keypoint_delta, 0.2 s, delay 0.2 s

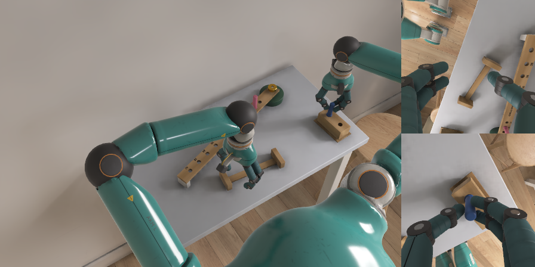R 362 1050 878, 1 100 0, 100 -1 -1, 8, tips 0 -13 146, 12 11 147, -12 13 147. L 54 962 583, 0 100 -1, -75 1 66, 54, tips 0 36 145, 12 -35 146, -12 -35 147. Base. Camera 1138, -4 80 60, 100 5 0

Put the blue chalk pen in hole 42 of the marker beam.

R500505499508500501492500501t500506498i500495499m500496499 L500500500497500503503500497t500501500i500500500m500500500 B500500500
